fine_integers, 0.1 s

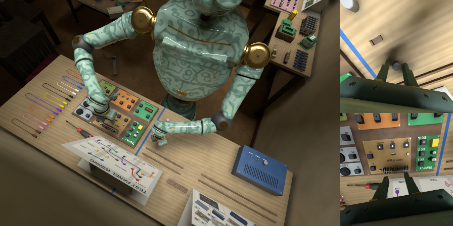R 396 -321 132, 0 0 -100, 0 100 0, 41. L 376 -38 15, 0 0 -100, 75 66 0, 34. Base. Camera 689 29 1034, -45 -6 -89, -31 94 10
39578,-32052,13176,77,31386,45,4135,37645,-3795,1506,-12934,-28624,16,3430,0,0,0

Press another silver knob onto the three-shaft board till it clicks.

39568,-32034,13184,77,31386,42,4135,37662,-3798,1485,-12933,-28626,19,30,-1,0,1
